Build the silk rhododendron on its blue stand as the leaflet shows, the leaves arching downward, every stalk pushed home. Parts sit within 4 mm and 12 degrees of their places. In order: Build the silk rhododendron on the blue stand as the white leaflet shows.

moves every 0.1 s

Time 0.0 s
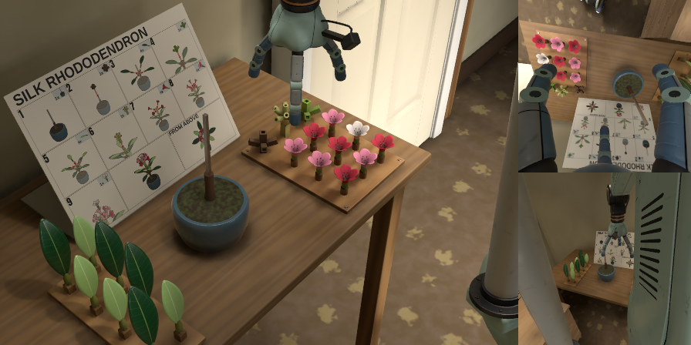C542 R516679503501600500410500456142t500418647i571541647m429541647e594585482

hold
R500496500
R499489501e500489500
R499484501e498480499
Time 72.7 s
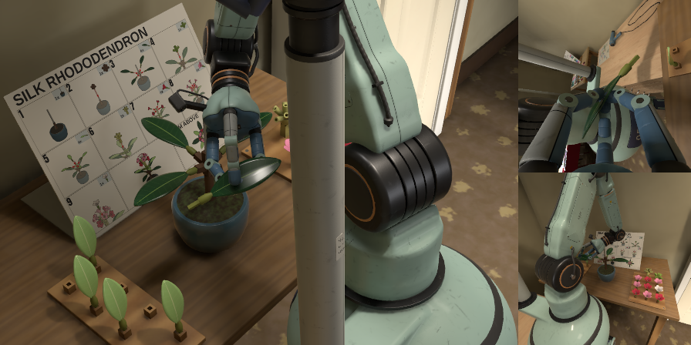C542 R492687457507533406508594534000t500491646i504506643m494504645e512590482

R519514512493528503500t502526482m519479481
R518514512493528502500t502526482
R516514512493528502500t502526482
R515515511494528501500t502526482
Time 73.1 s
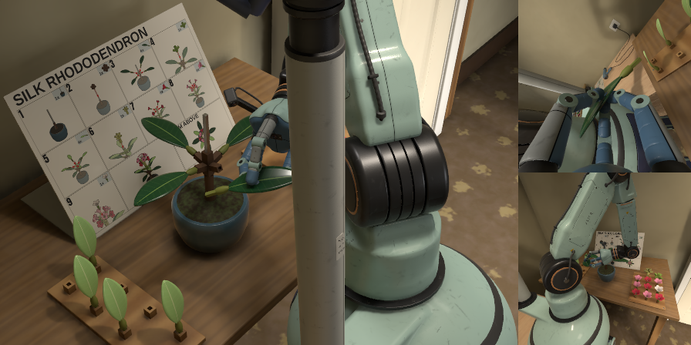C542 R500694463459521411515598516000t500491646i504506643m493504645e526596497

R515515511493529501500t502526482
R513515512493530501500t502526482
R511516514493530500500t502526482
R506516517493527500500t502526482
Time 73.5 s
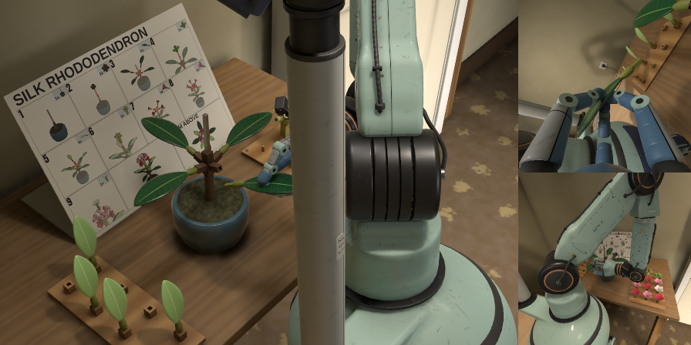C542 R504700470424512436517598497000t500491646i503506643m493504645e545606508

R498516520494522500500t502526482m519479482
R494513517496514500500t502526482
R493508511499507500500t502526482
R495504505t502526482i481484482m520480481
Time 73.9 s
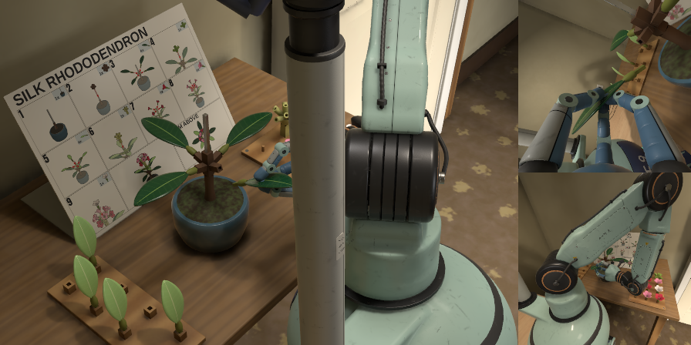C542 R503705477411507454515598487000t500491646i501506642m492503645e553614514

R497501502t502526482m521481481
Rt502526482i484485484
Rt502526482m523483481
Rt502526482
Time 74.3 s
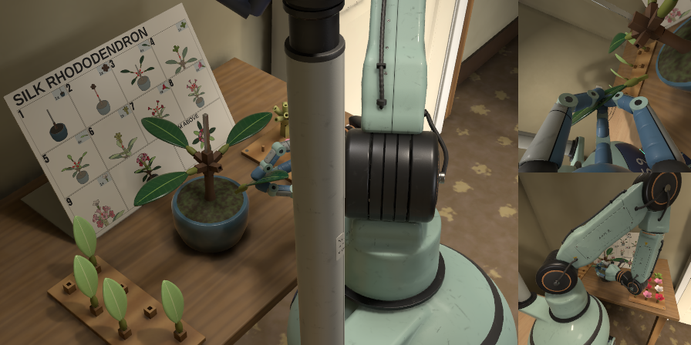C542 R501706478411508455515598488000t500491646i499506640m491501646e552614514

Rt502526482
Rt502526482
Rt502526482m523484481
Rt502526482
Rt502526482
Rt502526482
R501500499501500501500t502526482
R502499498504499504500t502526482m524485481
R505498496509499509500t502526482
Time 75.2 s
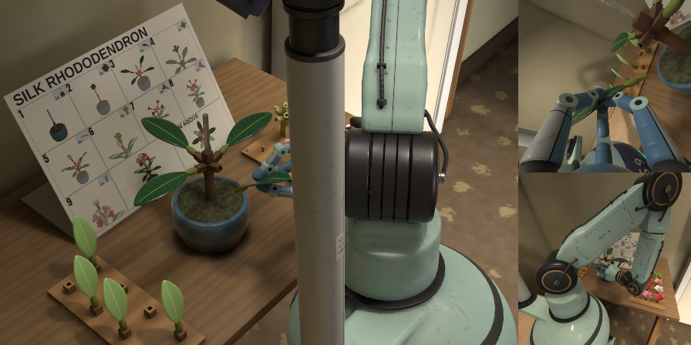C542 R502705477411506455511599492000t500491646i499506641m491501646e552615514

R508498494516498515500t502526481
R509498493520498519500t502526481
R508497493521499520500t502526481
R502500499517500516500t502526481m524485481
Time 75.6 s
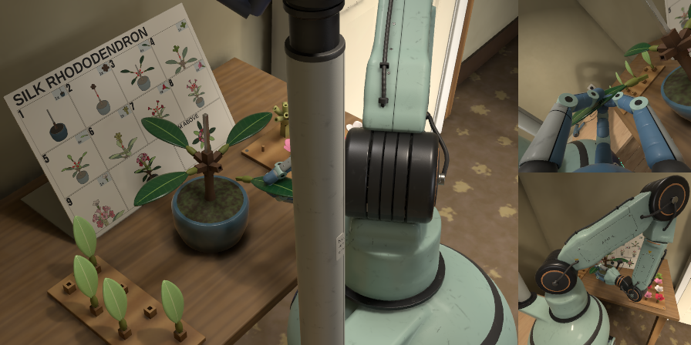C542 R506704474411495454484596521000t500491646i499506641m491501646e557620517

R492504508510500510500t502526481
R487506511505499505500t502526481m524486481
R490504508t502526481
R495502505t502526482
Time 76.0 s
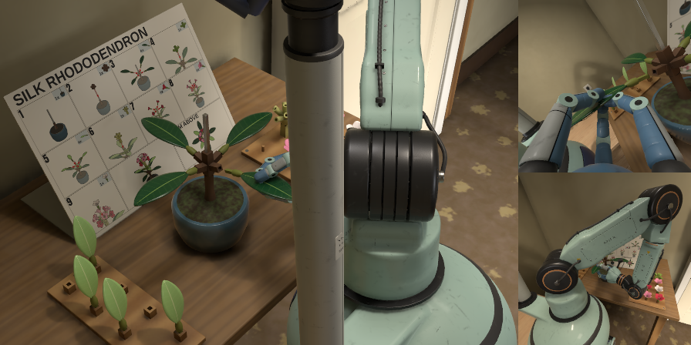C542 R502706478412492452477593527000t500491646i498506641m491502646e552624520

R498501502t501526482
Rt501526482m525486481
R500500500500501500500t501526482
Rt501526482
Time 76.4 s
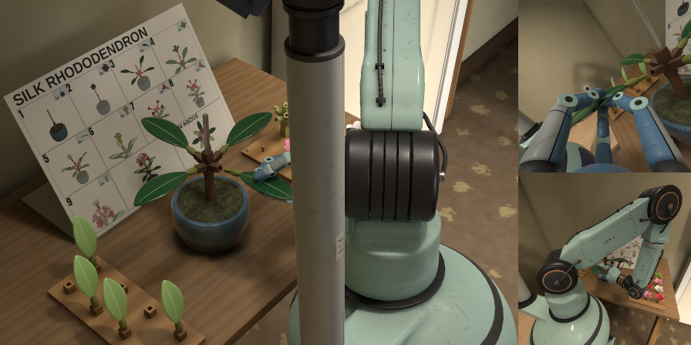C542 R501706478412492453477593527000t500491646i499506641m491502646e551625520

Rt501526482m525487481
Rt501526481
Rt501526481
Rt501526481
Rt501526481
Rt501526482
R498501501t501526482m526488481
R495502503500499501500t501526481
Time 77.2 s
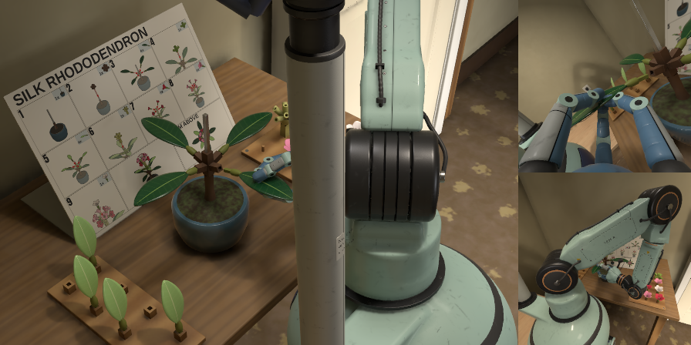C542 R501706478412492453477593527000t500491646i499506641m491502646e551625520

R494502505t501526481
R493503506t501526481
R495502504t501526482
hold
